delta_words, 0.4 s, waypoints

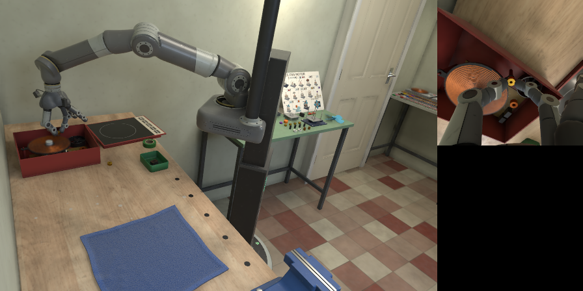R -610 649 1253, 0 100 -1, 40 1 92, 12, tips 0 -16 175, 30 127 155, 0 19 178, -30 126 156. Base. Camera 1615, 5 46 89, 99 -12 0

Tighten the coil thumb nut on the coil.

R left 1 down 4 away 3 cw 51 tipright 1 close 12t500506498i500500500m500491497r500500500 B500500500
